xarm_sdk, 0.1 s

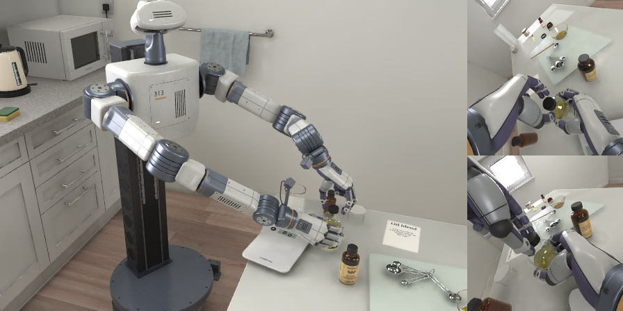R 714 185 70, 8 90 -42, 100 -9 0, 47, tips 16 15 124, 22 75 125, 4 78 125, -13 80 122, -27 74 109. L 713 181 142, 0 -1 -100, -87 -49 0, 40, tips 15 -19 124, 23 -74 125, 7 -74 125, -10 -41 66, -21 -39 59. Base. Camera 1339 -783 844, -67 60 -44, 66 75 2
right.set_servo_cartesian([714.2, 185.2, 70.1, -179.6, -65.0, 84.3])
right.set_gripper_position(413)
right.move_thumb(16.2, 15.1, 124.4)
right.move_index(21.9, 74.9, 125.3)
right.move_middle(4.4, 78.5, 125.1)
right.move_ring(-12.6, 80.2, 121.5)
right.move_little(-27.2, 74.3, 109.4)
left.set_servo_cartesian([713.2, 180.5, 141.9, 179.8, -0.5, -60.6])
left.set_gripper_position(350)
left.move_thumb(15.1, -19.5, 124.2)
left.move_index(23.5, -73.8, 125.1)
left.move_middle(6.5, -74.2, 124.8)
left.move_ring(-10.1, -40.6, 65.9)
left.move_little(-21.5, -39.0, 59.3)
base.move(0.0, 0.0, 0.0)

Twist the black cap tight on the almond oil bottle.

right.set_servo_cartesian([714.6, 185.2, 70.1, -179.6, -65.0, 82.8])
right.set_gripper_position(283)
right.move_thumb(18.2, 60.1, 107.3)
right.move_index(19.9, 49.9, 118.2)
right.move_middle(4.8, 65.2, 121.8)
right.move_ring(-11.6, 72.2, 120.5)
right.move_little(-26.6, 72.6, 109.3)
left.set_servo_cartesian([713.2, 180.6, 141.9, 179.8, 0.0, -33.6])
left.set_gripper_position(349)
left.move_thumb(15.2, -19.6, 124.2)
left.move_index(23.5, -73.6, 125.1)
left.move_middle(6.6, -74.1, 124.8)
left.move_ring(-10.2, -40.6, 66.1)
left.move_little(-21.1, -39.1, 58.5)
base.move(0.0, -0.1, 0.0)
